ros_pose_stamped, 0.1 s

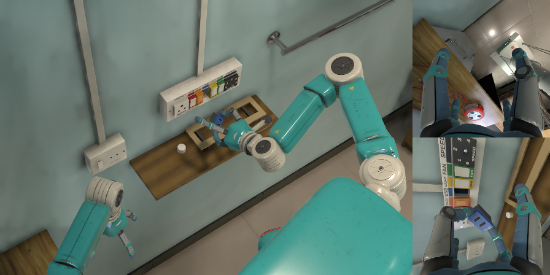R 491 -238 185, 90 -18 -40, -20 65 -74, 39, tips 0 -25 122, 76 0 122, 0 27 122, -75 0 122. L 476 175 109, 0 0 -100, 0 -100 0, 126, tips 0 73 123, 73 0 123, 0 -73 123, -73 0 123. Base. Camera -76 517 1431, 37 -45 -81, -73 -68 5
right_pose: {position: {x: 0.4914, y: -0.2380, z: 0.1852}, orientation: {x: -0.301, y: 0.779, z: -0.293, w: 0.465}}
right_gripper: {position: 0.0386}
right_thumb: {thumb_x: 0.0000, thumb_y: -0.0251, thumb_z: 0.1220}
right_index: {index_x: 0.0762, index_y: 0.0000, index_z: 0.1216}
right_middle: {middle_x: 0.0000, middle_y: 0.0269, middle_z: 0.1222}
right_ring: {ring_x: -0.0755, ring_y: 0.0000, ring_z: 0.1216}
left_pose: {position: {x: 0.4764, y: 0.1749, z: 0.1091}, orientation: {x: 1.000, y: 0.000, z: -0.001, w: 0.000}}
left_gripper: {position: 0.1261}
left_thumb: {thumb_x: 0.0000, thumb_y: 0.0727, thumb_z: 0.1231}
left_index: {index_x: 0.0728, index_y: 0.0000, index_z: 0.1231}
left_middle: {middle_x: 0.0000, middle_y: -0.0728, middle_z: 0.1231}
left_ring: {ring_x: -0.0728, ring_y: 0.0000, ring_z: 0.1231}
base: {forward: 0.0000, left: 0.0000, turn_left: 0.000}

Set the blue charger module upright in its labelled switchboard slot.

right_pose: {position: {x: 0.5131, y: -0.2588, z: 0.1975}, orientation: {x: -0.397, y: 0.677, z: -0.414, w: 0.462}}
right_gripper: {position: 0.0240}
right_thumb: {thumb_x: 0.0000, thumb_y: -0.0009, thumb_z: 0.1089}
right_index: {index_x: 0.0753, index_y: 0.0000, index_z: 0.1222}
right_middle: {middle_x: 0.0000, middle_y: -0.0091, middle_z: 0.1012}
right_ring: {ring_x: -0.0749, ring_y: 0.0000, ring_z: 0.1220}
left_pose: {position: {x: 0.4767, y: 0.1748, z: 0.1090}, orientation: {x: 1.000, y: 0.000, z: 0.000, w: 0.000}}
